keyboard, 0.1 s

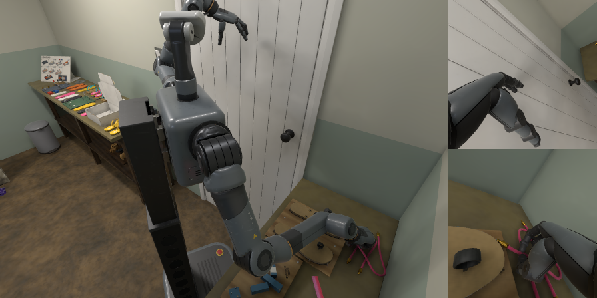R 498 846 512, 11 99 6, 99 -12 12, 0, tips 18 35 108, 24 53 110, 6 44 71, -13 40 63. L 32 189 1116, 18 95 27, -98 19 2, 96, tips 17 13 122, 29 -106 123, 6 -107 125, -18 -107 121. Base. Camera 848, -2 58 81, 100 3 0

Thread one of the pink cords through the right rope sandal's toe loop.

R> r17 k1 q1 j2 middle 0 0 -2 ring 0 0 -1
